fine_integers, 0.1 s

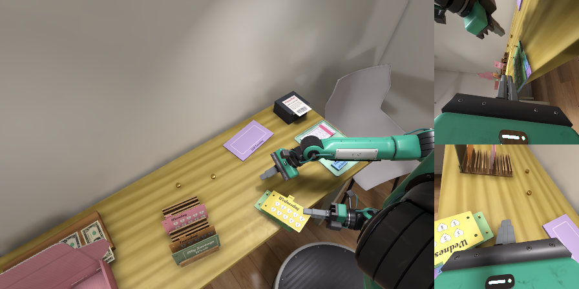R 490 70 73, 33 70 -64, 94 -18 29, 0. L 297 38 49, 75 65 -8, -8 -3 -100, 1. Base. Camera 134 478 983, 52 -31 -80, -59 -81 -6
49000,7005,7350,-18849,-17792,-11407,0,29742,3846,4924,-15265,7191,-6272,85,0,0,0

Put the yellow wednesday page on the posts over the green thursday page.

48991,7003,7355,-18851,-17795,-11404,0,30792,4008,4765,-15288,7129,-6197,0,1,0,0
